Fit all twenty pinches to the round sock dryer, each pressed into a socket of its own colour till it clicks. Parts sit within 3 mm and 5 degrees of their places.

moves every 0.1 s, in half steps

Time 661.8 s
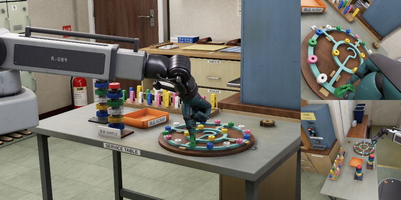C514 R529614617498600491555508583000t513535621i517557621m507533571r492529564l483531557e494558596

R502498501
hold
hold
R502504501t506531484i506468484
R502510501t502511496i502488496r500500499l500500501
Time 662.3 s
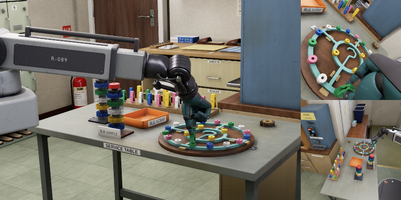C514 R529615617498600491555509583000t513534621i517557621m507533571r492529564l483531557e494558596

Rt500499500i500501500r500500501l500500501
R502502501r499500500l501500500
R502490501i500501500r500500499l501500500
R501478503t500500499r500500499
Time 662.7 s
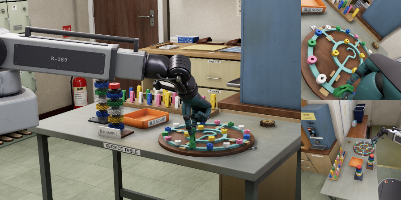C514 R529614616498600491555508583000t513532622i517559622m507533571r492529565l483531556e494558596

R505460515t500498499i499502500
R508452532t501494500i499507501m500500504r500500503l500499503
R518462562502500501500t501493500i498509501m500501506r499501507l499500509
R526478589t502496501i499507501m499502510r499501505l499500507
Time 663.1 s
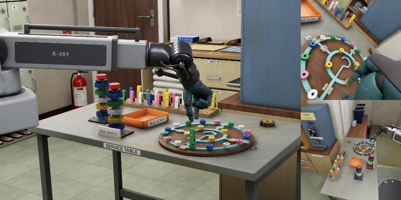C514 R532605626497600492555508583008t514527621i516566622m507533575r492529570l483530561e496551602

R529488603503500499500m500501505r499500503
R529494603m500500507r500501503l500502507
R527496600503500499500t501501500m500501506
R529498601504500500500m499502507r500501503
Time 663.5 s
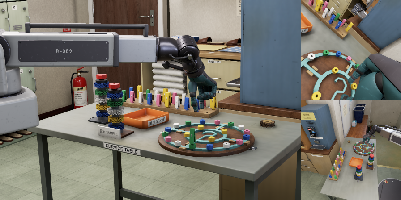C514 R538603648498600493555507583010t515527622i515568623m507534583r492531574l482532568e502549620

R529500603504500500500m499501503r500501503l500501503
R529500603m500501502r499501503
R527500602503500497500m500501501
R527500602505500498500l501500501
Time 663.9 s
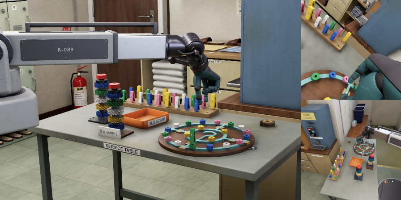C514 R544603671498600495555505583010t515527622i515568623m506536586r491532578l481532570e509550638

R527500600
R529500601503500499500
R529502601505500498500
R527502600
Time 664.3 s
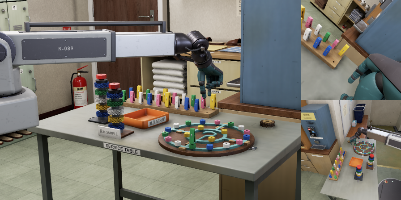C514 R550603693499600497555503583011t515527622i515568623m506536587r491532578l482532570e515550657

R527504600
R529504601503500499500
R529506601505500498500
R528508598
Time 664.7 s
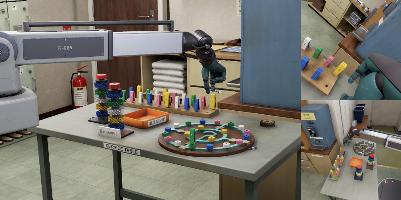C514 R556605715499600499555501583011t515527622i515568623m506536587r491532578l482532570e522552676

R525512591
R522516578503500499500
R516518554
R509518530
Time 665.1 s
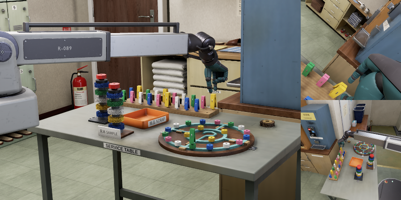C514 R561608730500600500555501583011t515527622i515568623m506536587r491532578l482532570e528555691

R504510512
hold
hold
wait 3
R502500496
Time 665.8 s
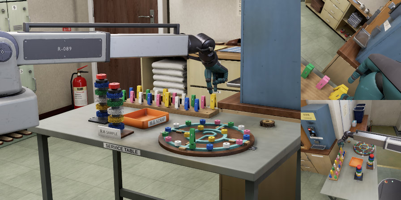C514 R561609731500600500555500583011t515527622i515568623m506536587r491532578l482532570e528556692

hold
hold
hold
R499506502
R498516504t500501500i500501500
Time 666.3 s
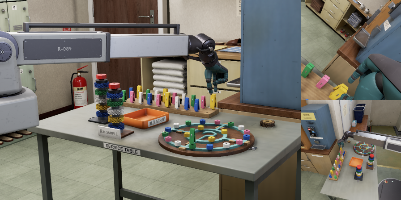C514 R561610731500600500555500583011t515527622i515568623m506536587r491532578l482532570e528557692

R500522504t500505500i500498500
R502526501
R500526500
R500522500t500504500i500497500
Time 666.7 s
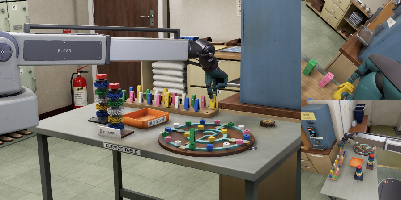C514 R561615732500600500555500583005t515531622i515566623m506536587r491532578l482532570e528561693

R500514500t500504500i501497499
R501508498i501497499
Rt500499500i500501500
Rt501510496i501491498m500499498r500499498l501500499
